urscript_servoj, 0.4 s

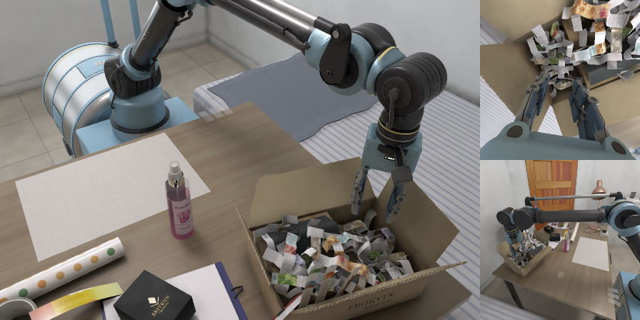R joints -8 41 94 -1 89 -118, 1119 126 900, 0 -1 -100, -81 -59 0, 48. Camera 1433 -393 1468, -63 43 -64, 56 83 0
servoj([-0.1479, 0.7168, 1.6358, -0.0088, 1.5585, -2.0509])
rq_move(153)

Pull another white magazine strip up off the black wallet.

servoj([-0.1475, 0.7222, 1.6547, -0.0102, 1.5505, -1.7385])
rq_move(118)
